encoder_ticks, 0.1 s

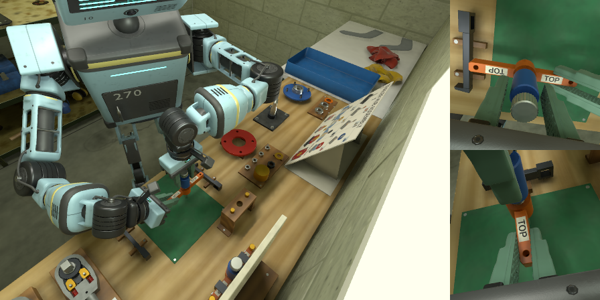R joints 77 20 -45 81 -83 89 -67, 502 -23 65, -32 72 -62, 91 41 1, 14. L joints 120 17 -91 96 -87 89 99, 479 27 116, 1 0 -100, 35 -94 1, 40. Torso joints 419. Base. Camera 871 -70 701, -57 33 -75, 43 90 7
2923,2275,1534,2973,1105,3063,1289,14,3411,2245,1008,3140,1063,3063,3177,40,419,0,0,2048

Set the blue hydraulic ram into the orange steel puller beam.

2923,2275,1535,2973,1107,3063,1288,0,3412,2246,1006,3142,1063,3060,3493,40,419,0,0,2048
